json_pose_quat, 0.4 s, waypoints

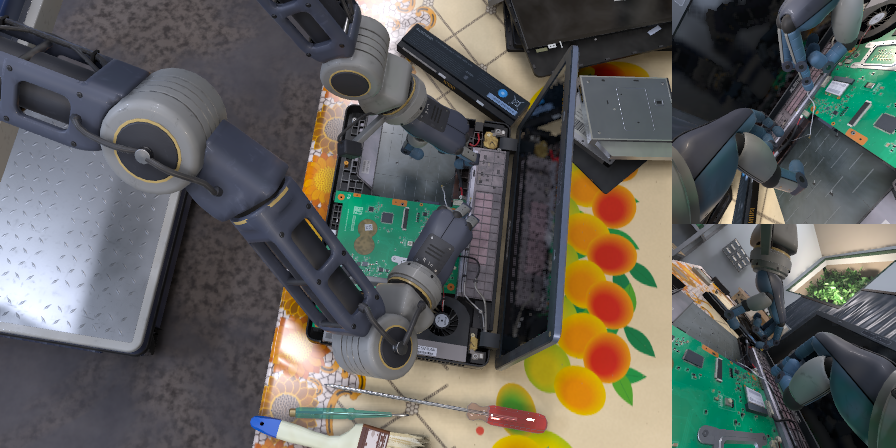R 863 -143 53, 28 60 -75, 32 68 66, 0, tips 17 37 67, 14 40 104, 5 36 62, -8 34 56. L 838 -58 35, 8 -1 -100, -99 13 -8, 27, tips 13 -12 92, 13 -66 93, 6 -37 62, -9 -34 56. Camera 790 -483 936, -8 33 -94, 99 16 -2
{"right": {"position": [0.863, -0.143, 0.053], "rotation": [0.076, 0.203, 0.914, 0.343], "gripper": 0.000, "thumb": [0.017, 0.037, 0.067], "index": [0.014, 0.040, 0.104], "middle": [0.005, 0.036, 0.062], "ring": [-0.008, 0.034, 0.056]}, "left": {"position": [0.838, -0.058, 0.035], "rotation": [0.027, -0.657, 0.753, -0.032], "gripper": 0.027, "thumb": [0.013, -0.012, 0.092], "index": [0.013, -0.066, 0.093], "middle": [0.006, -0.037, 0.062], "ring": [-0.009, -0.034, 0.056]}}

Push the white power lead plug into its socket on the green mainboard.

{"right": {"index": [0.014, 0.040, 0.105], "ring": [-0.009, 0.034, 0.056]}, "left": {"position": [0.845, -0.053, 0.032], "rotation": [0.058, -0.662, 0.745, -0.064], "gripper": 0.010, "thumb": [0.014, -0.024, 0.091], "index": [0.015, -0.055, 0.092], "middle": [0.006, -0.037, 0.061]}}
